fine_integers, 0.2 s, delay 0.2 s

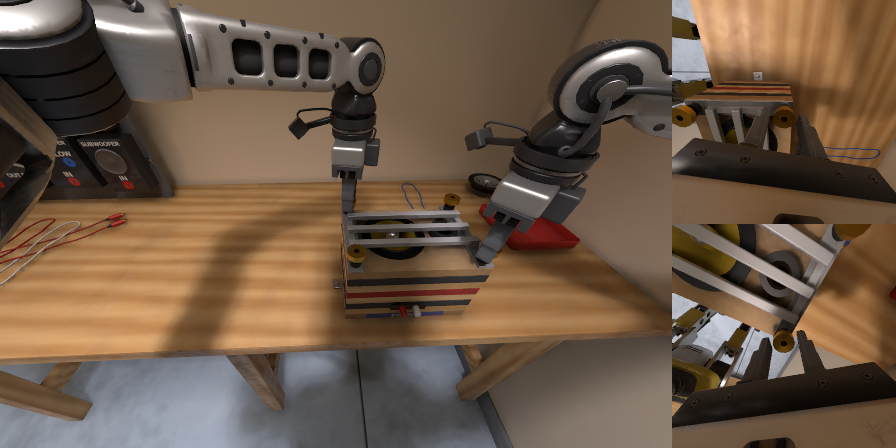R 361 -235 1061, 0 0 -100, 66 -75 0, 36. L 486 -26 1062, 0 0 -100, 98 -17 0, 37. Base. Head 0 40. Camera 125 0 1302, 77 0 -64, 0 -100 0
36084,-23538,106107,-29370,-11141,-52,3565,48641,-2619,106185,24062,20182,38,3689,0,0,0,-17,6996

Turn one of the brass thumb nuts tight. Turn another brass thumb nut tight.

36082,-23538,106098,-29370,-11141,-49,0,48645,-2620,106187,24149,20077,38,0,-2,-6,1,-19,6996
